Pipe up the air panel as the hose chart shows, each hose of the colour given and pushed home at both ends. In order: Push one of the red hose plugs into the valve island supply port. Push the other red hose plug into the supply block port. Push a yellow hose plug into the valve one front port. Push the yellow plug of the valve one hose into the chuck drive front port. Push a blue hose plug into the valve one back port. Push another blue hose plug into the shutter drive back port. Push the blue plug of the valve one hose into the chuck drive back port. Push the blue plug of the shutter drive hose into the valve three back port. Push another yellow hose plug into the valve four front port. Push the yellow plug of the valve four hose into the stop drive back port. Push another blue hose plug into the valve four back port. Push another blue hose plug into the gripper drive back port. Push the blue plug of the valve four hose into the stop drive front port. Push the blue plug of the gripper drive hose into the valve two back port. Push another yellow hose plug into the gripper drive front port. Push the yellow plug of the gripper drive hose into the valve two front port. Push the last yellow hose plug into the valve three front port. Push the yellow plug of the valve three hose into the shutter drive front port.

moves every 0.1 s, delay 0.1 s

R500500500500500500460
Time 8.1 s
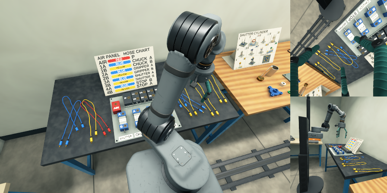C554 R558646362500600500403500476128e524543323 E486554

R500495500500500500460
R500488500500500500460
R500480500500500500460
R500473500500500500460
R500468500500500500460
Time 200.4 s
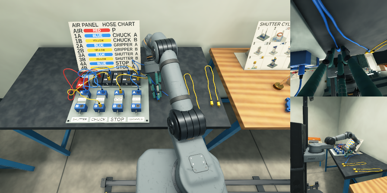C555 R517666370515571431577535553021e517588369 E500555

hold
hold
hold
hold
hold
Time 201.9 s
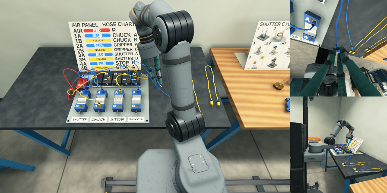C555 R513626368527593475526518595016e518546331 E500555

R473489489509471515500e519482458
R471495488508472517500
R470498488506472519500
R469498488504472520500
R469497489502472520500
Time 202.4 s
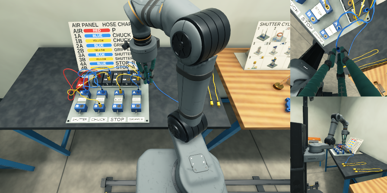C555 R498622361504600499469502595016e528539312 E500555

R469497489500471520500
R468498489498471520500
R468498490496471520500
R468498490494471519500
R468500490492472519500
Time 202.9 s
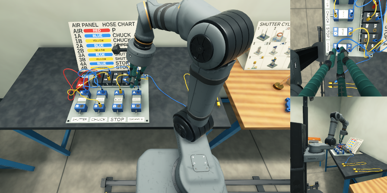C555 R481621355471595489426485565016e532540315 E500555

R469509491490472518500
R473519493488472516500
R481533496488475514500
R489543499490480511500
R494542499492484508500
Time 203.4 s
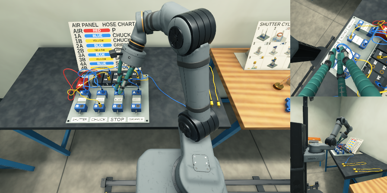C555 R468632351460579453408470527016e522552340 E500555

R497535500493488506500
R498526500495491504500
R498518500497494502500
R499509499
hold
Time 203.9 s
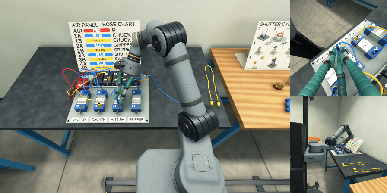C555 R466647351465570438407464513016e516565352 E500555

hold
R500500501500500500500
hold
hold
R499505501
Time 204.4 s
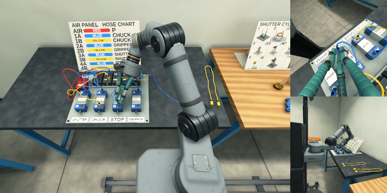C555 R466647351465570439407464513016e516565352 E500555

R499509503
R499508503
R499505501
R500505499
R500506498
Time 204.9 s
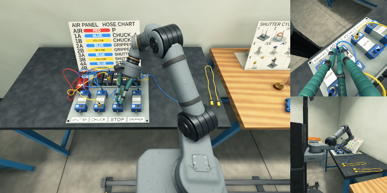C555 R465651352465570438407464513016e515567353 E500555

R500506500
R500506501
hold
R500504500
hold
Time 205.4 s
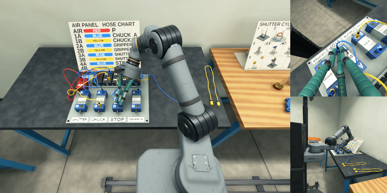C555 R465652352464570438408464513016e514568354 E500555

hold
hold
hold
hold
R500501500510500494500
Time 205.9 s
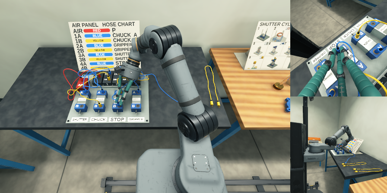C555 R465653351464570438407464513016e514568354 E500555

R500500500519500489500
R501500500526499485500
R501500501527499484500
R501501502525499484500
R501503502521499487500
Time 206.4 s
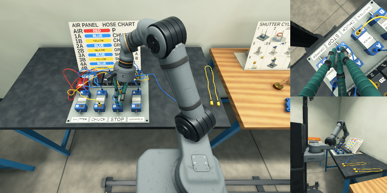C555 R465652351483594471402483503016e510551333 E500555

R501507502509499494500
R502511503498500501500
R502514503495500502500
R501515502
R501512501
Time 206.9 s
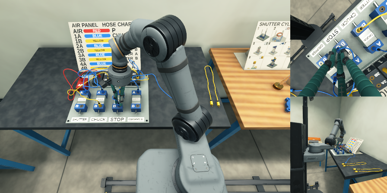C555 R465653351487597478401487502016e509551332 E500555

R501511501
R501508501
R501504501
R501503501501500499500
hold
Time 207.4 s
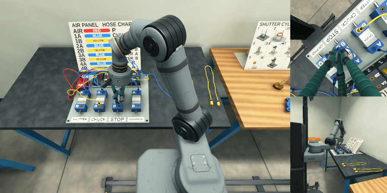C555 R465653351487597478401487501016e509550331 E500555

hold
hold
R501502501500500499510
hold
hold
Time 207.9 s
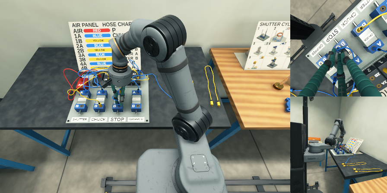C555 R465653351488597478401488502023e509551331 E500555

hold
R500498499501499500505
R500491501
R502482503500501500500
R504472504501503499500
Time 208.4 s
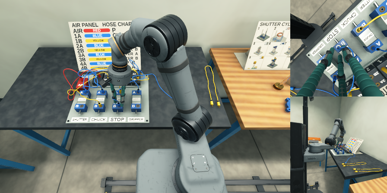C555 R466649352488597479401488501031e511549330 E500555

R506463504502506499500
R511455502503512497500
R520452501504518496500
R535464500505523494500
R550480499506527492500
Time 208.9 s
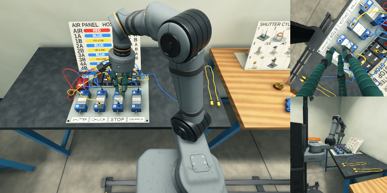C555 R475627353489599490404492527031e522541318 E500555

R557492499506529491500
R559499499505529490500
R559502498503528489500
R559502498502528489500e522499486
R559502498502529489500
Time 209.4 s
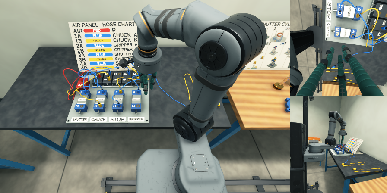C555 R507625352503600501430502572031e538538305 E500555

R560501498501529489500
R559501498499529489500
R558502499498528488500
R558504499497528488500
R557507499497529489500
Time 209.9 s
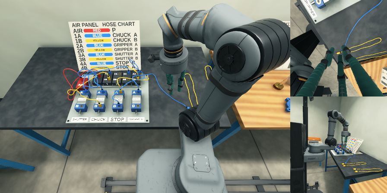C555 R538626351521598493478512597031e544538304 E500555

R550519499496528489500
R541532499495526490500
R527540500495522492500
R516541500497517494500
R510537499498513496500
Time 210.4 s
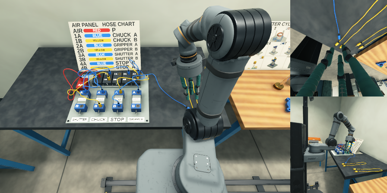C555 R557643350528592473524520595031e543541322 E500555

R508530500498510497500
R506522500499507498500
R503516500500505499500
R502508499
hold
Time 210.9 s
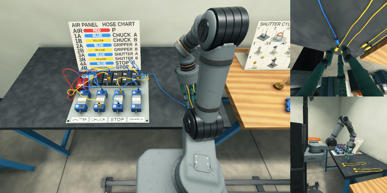C555 R560654350527591467537522591031e544545333 E500555

hold
R499500500500500500500
hold
R500501500499500499500
R500504500497499497500
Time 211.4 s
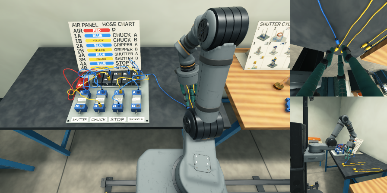C555 R560654350528590467537522590031e543545333 E500555

R499508501493498494500
R498512501489496490500
R498515501487495487500
R498517500487496487500
R498517500490497490500
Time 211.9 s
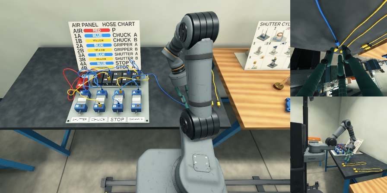C555 R559661351545575452536533587031e533558351 E500555

R500516500495498494500
R500513500
R500507500
R500503500
hold
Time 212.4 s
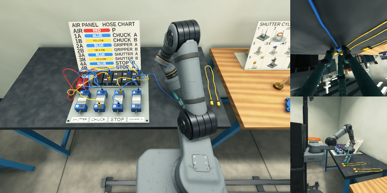C555 R559666351550570450537535586031e529564357 E500555

hold
R500503500500499501490
R500504501500499501490
R500504501500500501490
R501503501500500501471
R501502499
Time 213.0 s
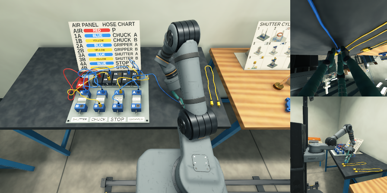C555 R558666351550570450537535586018e529565357 E500555

hold
R501501499500500500500
hold
hold
R500491499502498502500
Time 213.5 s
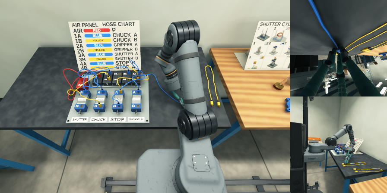C555 R559666351550570450536535586016e529565357 E500555

R499481500504497504500
R498468500505495506500
R497459501506494507500
R496451502507492509500
R495445502508491511500
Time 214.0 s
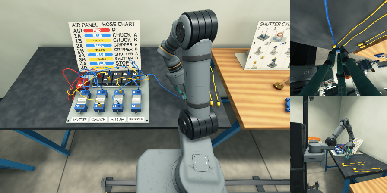C555 R557648352545582464522529593016e534547336 E500555

R493442503508490512500
R488446507508490513500
R473460516507489514500
R459476524507488515500
R450489529507488515500
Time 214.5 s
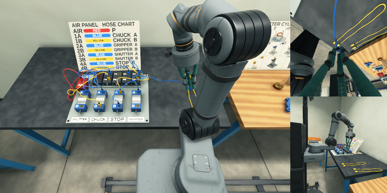C555 R546624358527595487497515599016e540539313 E500555

R448496529506489516500e497501507
R448499530506489516500e497502511
R448499531506489517500
R446499531505489517500
R446498531505489517500
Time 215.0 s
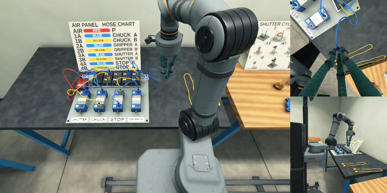C555 R518622374501600499474501597016e537540320 E500555

R447498531505489518500
R447498531504489518500
R447499531503490518500
R446499531502490518500
R446499532502489518500
